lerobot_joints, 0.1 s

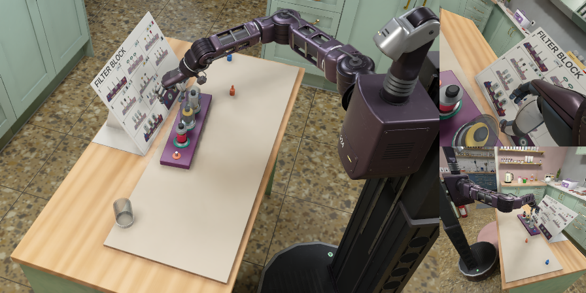R joints 76 72 -85 90 -113 49 -150, 527 -406 132, 0 0 -100, 100 -7 0, 43, tips 14 16 104, 20 72 106, 5 72 106, -8 35 51, -18 34 46. Torso joints 687. Base. Camera 562 749 1168, -11 -67 -74, -99 13 4
{"j1.pos": 75.8, "j2.pos": 72.2, "j3.pos": -85.0, "j4.pos": 90.1, "j5.pos": -112.8, "j6.pos": 48.8, "j7.pos": -149.9, "grip.pos": 54, "thumb_x.pos": 14.2, "thumb_y.pos": 16.3, "thumb_z.pos": 103.6, "index_x.pos": 19.9, "index_y.pos": 72.2, "index_z.pos": 105.5, "middle_x.pos": 5.0, "middle_y.pos": 72.3, "middle_z.pos": 105.7, "ring_x.pos": -8.2, "ring_y.pos": 34.9, "ring_z.pos": 50.8, "little_x.pos": -17.8, "little_y.pos": 33.7, "little_z.pos": 46.2, "t1.pos": 686.6, "forward.pos": 0.0, "left.pos": 0.0, "turn_left.pos": 0.0}

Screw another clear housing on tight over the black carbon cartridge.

{"j1.pos": 74.6, "j2.pos": 76.3, "j3.pos": -85.0, "j4.pos": 97.0, "j5.pos": -115.5, "j6.pos": 49.0, "j7.pos": -146.1, "grip.pos": 65, "thumb_x.pos": 8.2, "thumb_y.pos": 6.3, "thumb_z.pos": 103.6, "index_x.pos": 19.9, "index_y.pos": 72.4, "index_z.pos": 105.5, "middle_x.pos": 5.0, "middle_y.pos": 72.4, "middle_z.pos": 105.7, "ring_x.pos": -8.3, "ring_y.pos": 34.8, "ring_z.pos": 50.7, "little_x.pos": -18.4, "little_y.pos": 33.7, "little_z.pos": 46.3, "t1.pos": 686.5, "forward.pos": 0.0, "left.pos": 0.0, "turn_left.pos": 0.0}
